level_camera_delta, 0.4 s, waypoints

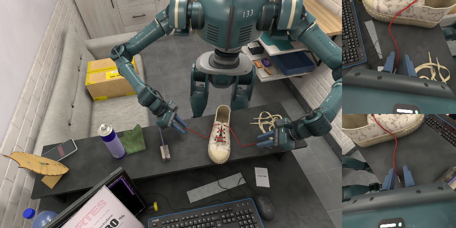R -20 754 510, 61 76 -22, -33 -1 -94, 24. L 287 756 430, -61 77 19, 30 0 95, 24. Base. Camera 785, -7 79 61, 100 9 0

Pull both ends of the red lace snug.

R500500500 L501494500500500500516
